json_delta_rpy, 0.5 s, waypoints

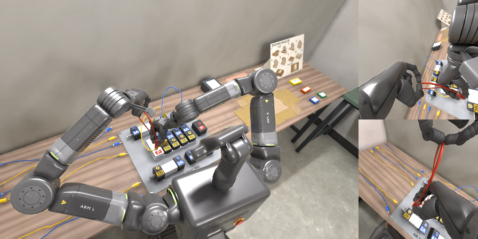R 305 111 1107, -28 23 -93, 91 37 -18, 9, tips 15 34 124, 24 58 125, 6 58 126, -10 40 63, -21 39 57. L 372 155 1247, 15 -13 -98, -76 62 -19, 0, tips 20 -39 107, 23 -52 108, 7 -45 63, -10 -43 56, -22 -42 51. Base. Camera -171 291 1863, 56 -32 -76, -39 -92 10

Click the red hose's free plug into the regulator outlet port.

{"right": {"position": {"x": 5.0, "y": -9.7, "z": -0.9}, "rotation": {"roll": -0.1, "pitch": -1.0, "yaw": 0.5}, "grip": 0.00, "thumb": {"thumb_x": 2.0, "thumb_y": 15.8, "thumb_z": -5.0}, "index": {"index_x": -1.8, "index_y": -8.1, "index_z": -3.0}, "middle": {"middle_x": 0.2, "middle_y": -8.9, "middle_z": -4.0}, "ring": {"ring_x": 0.1, "ring_y": -0.1, "ring_z": -4.8}, "little": {"little_x": 0.0, "little_y": 0.2, "little_z": -3.3}}, "left": {"position": {"x": 3.9, "y": -8.4, "z": -1.9}, "thumb": {"thumb_x": -1.4, "thumb_y": -9.4, "thumb_z": -5.2}, "index": {"index_x": -2.9, "index_y": 6.9, "index_z": -4.8}, "middle": {"middle_x": 0.0, "middle_y": 0.8, "middle_z": 0.6}, "ring": {"ring_x": -0.4, "ring_y": 0.6, "ring_z": 0.4}, "little": {"little_x": 0.3, "little_y": 0.0, "little_z": 0.1}}, "base": {"forward": 0.1, "left": 0.2, "turn_left": 0.0}}
